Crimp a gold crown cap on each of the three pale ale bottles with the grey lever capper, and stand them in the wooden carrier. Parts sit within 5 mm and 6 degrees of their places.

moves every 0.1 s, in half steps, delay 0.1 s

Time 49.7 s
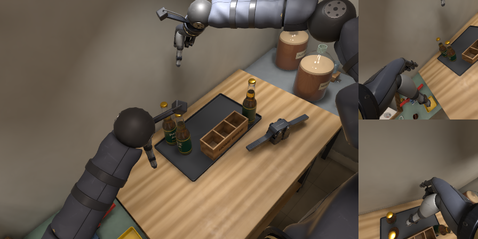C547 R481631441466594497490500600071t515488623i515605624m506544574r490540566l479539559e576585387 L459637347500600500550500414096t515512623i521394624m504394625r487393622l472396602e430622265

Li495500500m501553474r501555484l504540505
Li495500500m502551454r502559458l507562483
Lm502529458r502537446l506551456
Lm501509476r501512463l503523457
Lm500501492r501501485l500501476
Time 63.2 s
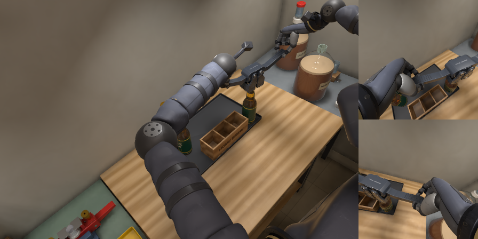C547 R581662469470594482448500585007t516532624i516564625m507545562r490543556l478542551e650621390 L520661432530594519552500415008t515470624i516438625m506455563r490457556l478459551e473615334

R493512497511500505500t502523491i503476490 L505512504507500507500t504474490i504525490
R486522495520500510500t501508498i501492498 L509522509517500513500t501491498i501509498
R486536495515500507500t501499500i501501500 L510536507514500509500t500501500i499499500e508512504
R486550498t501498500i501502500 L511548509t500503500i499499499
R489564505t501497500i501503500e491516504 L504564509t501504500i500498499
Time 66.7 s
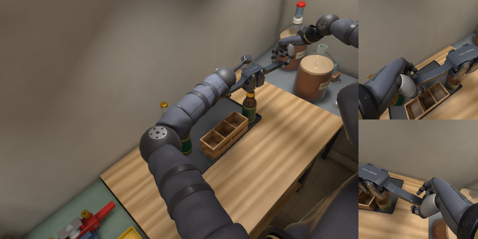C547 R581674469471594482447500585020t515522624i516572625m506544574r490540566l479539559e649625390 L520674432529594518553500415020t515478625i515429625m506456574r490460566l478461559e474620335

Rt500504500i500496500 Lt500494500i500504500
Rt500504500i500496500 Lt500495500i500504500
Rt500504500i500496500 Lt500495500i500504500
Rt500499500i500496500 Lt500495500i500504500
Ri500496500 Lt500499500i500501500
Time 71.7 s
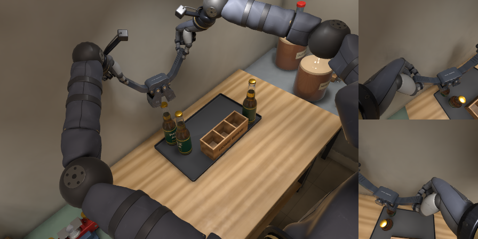C547 R484632443471594483449500586009t515529624i516560625m506545562r490543556l478542551e583603395 L437632414530594517551500414006t515467624i515436625m507455563r490457556l478458551e443607307

R508538497 L509542499
R506550498 L504552499
R502550499 L502550499
R503542500498500501500e508518504 L499540498
R506530501e510512503 L496530495
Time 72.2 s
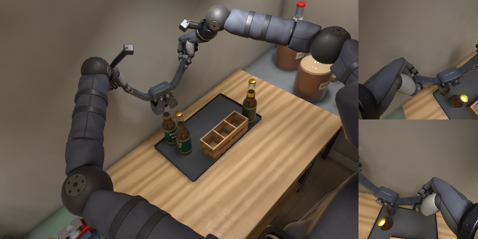C547 R485644442471594482449500586009t515529624i516560625m506545562r490543556l478542551e586608397 L438644414530594517551500414006t515467624i515436625m507455563r490457556l478458551e442612305

R512528506501498502500e511516505 L492526489502496499500
R514530512501494502500e508524504 L490530483502492499500
R514534522498488501500e501524502 L486534478501488502500e483508473
R513540528498486501500e494526499 L486540471500486500500e482510469
R510546527500486500500e486530495 L489546471500486500500e482512469
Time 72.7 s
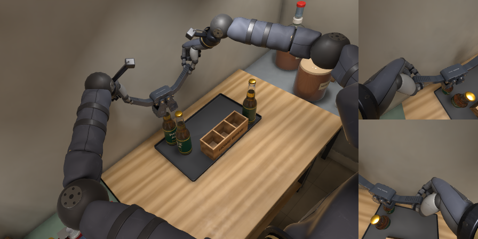C547 R488653446471594480444500583009t515529624i516560625m506545562r490543556l478542551e587613398 L435652410528594520556501417006t515467624i515436625m507455563r490457556l478458551e439616301

R508552524500486500500e485532493 L491552474500486500500
R506554515 L493554483
R506550505500500500500 L491552494497500500500
R509532496502508499500 L490534507497508500500
R513516488500514497500 L491518514498512501500
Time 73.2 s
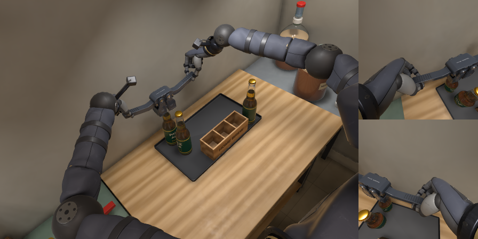C547 R490664450471593479439499579009t516529624i516560625m506545562r490543556l478542551e585621397 L433664406528593522561501421007t516467624i515436625m507455563r490457556l478458551e436621295

R511514485499516498500 L486516518498514501500
R508512487498516497500 L485514521497514500500
R505498489499510496500 L491500514497510500500
R501484494500506497500 L496488508
R499484498 L499486506498502501500
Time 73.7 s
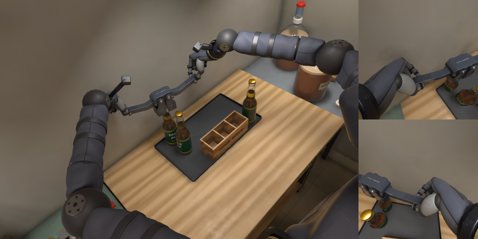C547 R492664446470594482448499585009t516529624i516560625m506545562r490543556l478542551e592620399 L431663409530593519552501414007t516467624i515436625m507455563r490457556l478458551e439622299

R499488498 L501488504
hold
hold
hold
hold
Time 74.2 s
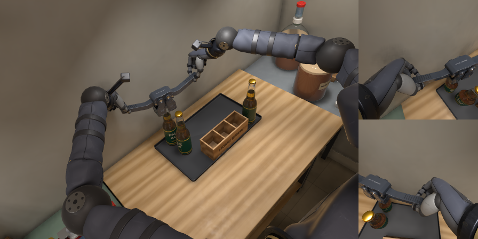C547 R492662446470594482449499586009t516529624i516560625m506545562r490543556l478542551e592618399 L431662410530594518551500414007t516467624i515436625m507455563r490457556l478458551e439621300

R493512497511500505500t501517495i502484494 L504512505509500509500t502484495i503517495
R488524494517500510500t501500500i500499500e518510501 L510522507517500513500t499500500i500501500
R488538494513500508500t500498500i500501500e510514500 L510536507513500508500t500502500i500499500
R488552497t501497500i500502500 L509554509t501503500i500498500
R489568505t500497500i500503500 L497570510t501503500i500497500
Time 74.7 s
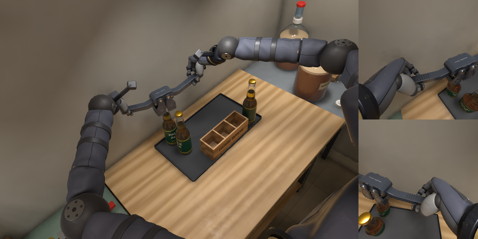C547 R490666446465593491449489586013t515526624i516561625m506545562r490543556l478542551e594620399 L432666411524593526551511415010t515470624i515434625m507455562r490457556l478458551e438624298

R496584508t501495500i500509500m500500502r500499502l500499501 L495584506t501507500i500493500m500501503r500501502l500501501e509528509
R499592506m500498509r500496503l501497503 L496592505496500498500t501506499i500496500m500501506r500502504l501503503
R497598507t500498500i500506500m500497513r500499505l500498505 L494598505t500505499m500501511r500501503l500501504
R493608507t500501500m500498516r500499504 L492608506t500502500m499501517r500501506l500501503
R493612507r500501505l500500502 L491612504t499500500m499500515l500499504
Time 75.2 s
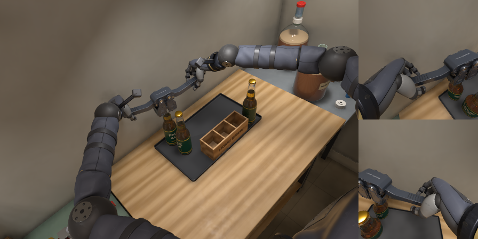C547 R490670446463593495449484585022t516520624i516571625m507544562r490541560l478539555e592624398 L432670412521593531550517415022t515479624i515429625m507455561r490459560l478460554e439627299

R496618505m499501519l501500502 L492618503t500499500m499500515r500501505l501501504
R495624506t499501500m499501518r500500503 L492624506m500499514r500500502l501501504
R491628509486500495500m499501516r500500502l501500502 L490628510m500499515r500500502
R488604511m499502513l500500502 L489604513m500497514
R495594504m499502514r500499501 L496594501m500497515
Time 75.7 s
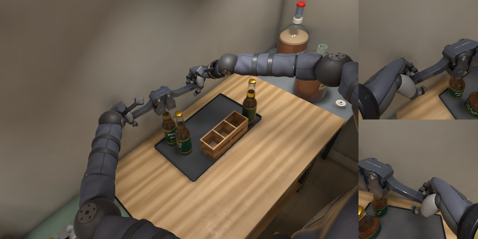C547 R490679447463593495449484585020t515522624i516571625m506544570r490541565l479539558e591629397 L432679412521593531550517415021t515479624i515429625m506457569r490460566l479461559e440631299

R498588504r500499501 L497588502m499497516
R494552509484500495500m500502515l500500501e501504502 L491552509485500489500m499497516
R495512514481500491500i499500500m500502515e508478504 L487512507481500487500m499497516
R500488510479500491500m500502515 L486490501479500485500m500497516
R508476504480500492500 L491478494482500486500m500497512
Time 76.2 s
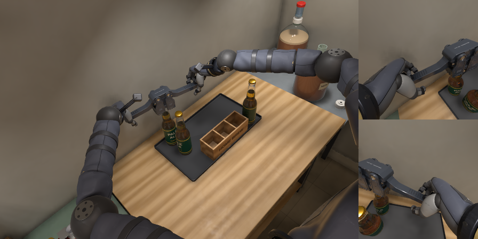C547 R490677446467594490449491586020t515522624i515571625m506543578r490540566l478539560e592626398 L431677411524594524551509414022t515479624i515428625m506456579r490460566l479461559e440629299

R509480499486500495500m500501509 L497480492490500490500m500499506
R505488496m500500501 L504486495m500501497
R503496498m500498492 Lm500503489
Lm500502489
Rm500499494 L498504501m500501492
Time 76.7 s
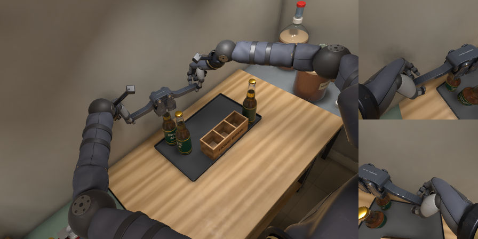C547 R492674446470594483449500586020t515522624i515571625m506544583r490540566l478539560e591623398 L431673410529594518551501414021t515479624i515429625m506456580r490460566l479461559e440627300

Rm500499497 Lm500501498
Rm500499498 L501502502m500500499
Rm500499498 L501504502
Rm500500498 Lm500500499
Rm500500498
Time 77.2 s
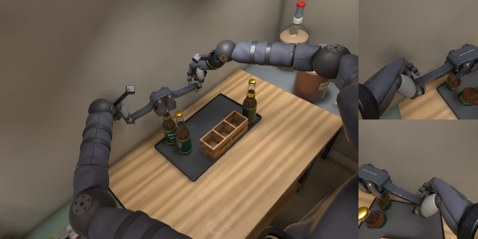C547 R492674446470594482449500586019t515522624i515571625m506542578r490540566l478539560e591623398 L431674410529594518551501414021t515479624i515429625m506456575r490460566l479461559e440627301

hold
Rm500500499
Rm500501499
Rt500505500i500495500m500501498 Lt500496500i500505500
hold
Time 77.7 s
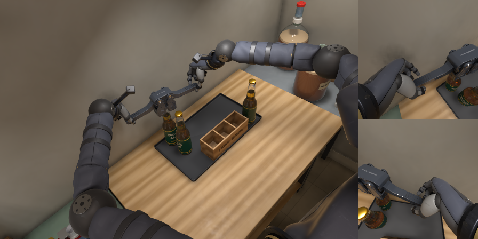C547 R492674446470594482449500586020t515522624i515571625m506543575r490540566l478539560e591623398 L431674410529594518551501414021t515478624i515429625m506456574r490460566l479461559e440627301

Rt500505500i500495500 Lt500496500i500505500
Rt500504500i500495500 Lt500501500i500505500
Rt500504500i500495500 Li500505500
Rt500504500i500495500 Li500505500
Rt501504499i501495499 Lt500501500i500506500
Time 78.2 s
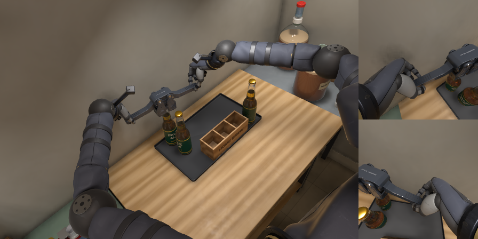C547 R492674446470594482449500586010t515529625i515564626m506543574r490540566l478539560e591623398 L431674410529594518551501414015t515477624i516437626m506457574r490460566l479461559e440627301

Rt502516495i503483494m500500498r500500498l501500498 Li500506500
Rt503528489i505472488m500500497r500500497 Li501506500
Rt503532486i506469485m500500497l501501497 Lt500495499i501506498
Rt503533486i505468485m500500497r500500497 Lt501481496i503517493m500500498r500500498l500500498
Rt503532486i505468484m500500497r500500497l501500498 Lt503469490i505526486m500500497r500500497
